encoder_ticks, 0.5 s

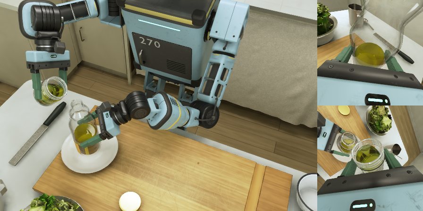R joints 110 31 -62 89 -106 90 -22, 593 -140 1270, 55 23 -80, 83 -30 48, 71. L joints 59 3 -36 96 -143 61 -3, 585 -75 1094, 58 -71 -40, -78 -63 -2, 84. Torso joints 490. Camera 1013 375 1910, -60 -25 -76, -40 92 1
3303,2404,1340,3059,843,3075,1796,71,2714,2086,1637,3137,417,2743,2009,84,490

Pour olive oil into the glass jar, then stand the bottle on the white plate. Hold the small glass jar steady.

3303,2402,1340,3059,843,3075,1798,61,2710,2088,1636,3143,416,2743,2010,74,490
